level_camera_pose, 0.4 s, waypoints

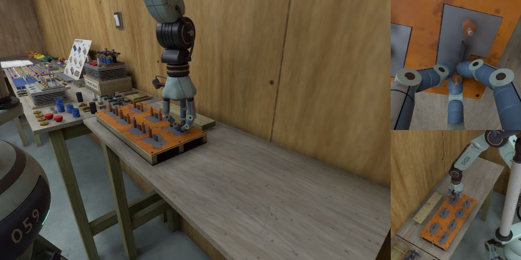R -46 268 608, 1 100 0, 93 -1 38, 3, tips 0 -8 146, 8 5 146, -9 5 146. Base. Camera 289, -1 42 91, 100 2 0
R489567402501600500593499538003t500500500i500500500m500500500 B500500500

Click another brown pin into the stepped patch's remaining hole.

R489566402501600500593499538028t500524484i470482474m531482474
